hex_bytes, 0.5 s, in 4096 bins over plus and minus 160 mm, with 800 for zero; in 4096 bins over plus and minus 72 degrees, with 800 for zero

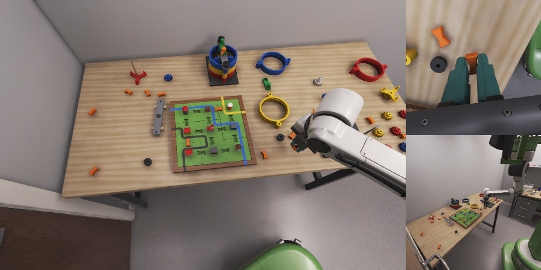R 305 595 241, 6 100 4, 55 0 -84, 15. Base. Head -30 65. Camera 646, 0 91 42, 100 0 0

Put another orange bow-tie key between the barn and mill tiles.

4A45D35687E97FD90AE78800800800800800
